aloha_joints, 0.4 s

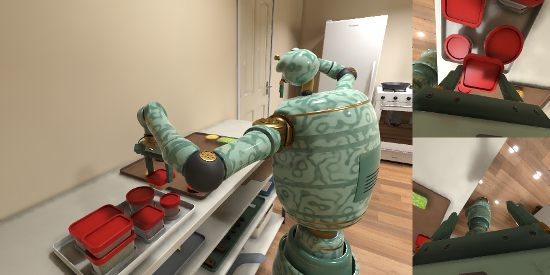R joints 165 66 -120 106 -115 141 -171, 412 -369 273, 1 0 -100, -42 -91 0, 110. L joints 106 106 -76 115 146 -133 -14, 320 534 120, 1 -1 -100, 95 31 1, 79. Torso joints 226. Base. Camera -325 814 484, 76 -57 -33, -61 -79 -5
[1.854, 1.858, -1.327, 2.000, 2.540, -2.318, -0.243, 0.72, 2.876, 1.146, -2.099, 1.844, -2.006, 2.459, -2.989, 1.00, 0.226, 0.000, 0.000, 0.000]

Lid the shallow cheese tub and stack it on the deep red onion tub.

[1.881, 2.063, -1.329, 1.875, 2.533, -2.389, -0.541, 0.63, 2.875, 1.146, -2.099, 1.844, -2.007, 2.459, -2.989, 1.00, 0.226, 0.000, 0.000, 0.000]
